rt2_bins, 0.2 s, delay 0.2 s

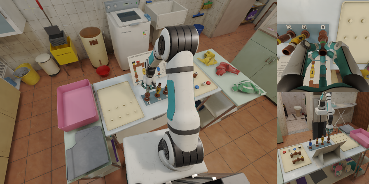R 572 -28 194, 0 0 -100, 69 73 0, 25, tips 0 -22 146, 20 -6 146, 12 16 146, -12 16 146, -19 -7 146. Base. Camera 14 172 978, 56 -12 -82, -20 -98 0

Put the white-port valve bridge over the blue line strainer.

0 128 128 136 128 128 128 195 128 128 128 128 128 128 127 127 128 128 127 128 128 128 128 128 128 128
